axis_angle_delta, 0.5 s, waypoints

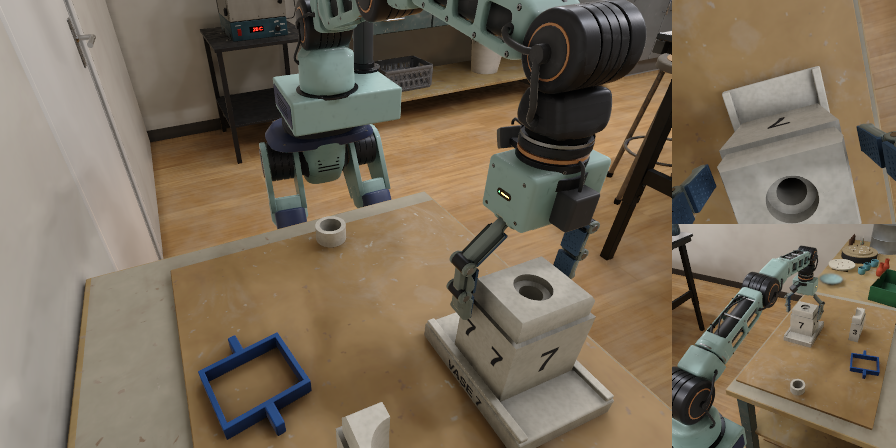R 726 17 934, 0 1 -100, -7 100 1, 138. Base. Camera 1015 -287 1308, -78 23 -58, 31 95 -4

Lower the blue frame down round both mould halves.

position: -1.1 -5.7 7.0; rotation: 0.59 -0.72 0.36 0.3
base: 0.0 0.0 0.0
